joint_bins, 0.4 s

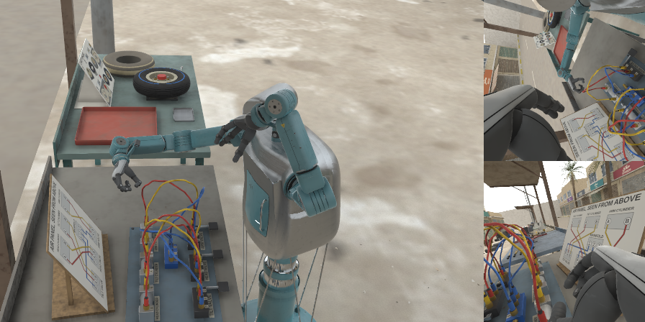R joints 66 42 -44 65 126 -76 -13, 554 -191 1002, -45 72 -53, 79 59 15, 13, tips 17 27 106, 17 67 108, 6 44 74. L joints 149 55 -70 83 125 -102 -49, 387 276 1392, 58 5 -81, 0 100 6, 96, tips 15 12 123, 21 -106 124, 4 -106 125. Torso joints 265. Base. Camera 944 1572 2153, -37 -79 -49, -92 39 7

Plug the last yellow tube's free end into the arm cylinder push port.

107 160 143 162 137 142 139 36 128 128 128 128 128 128 128 128 128 128 128 128 128 128 128 128 255 128 128 128 128 128 128 128 128 128 128 128 128 128
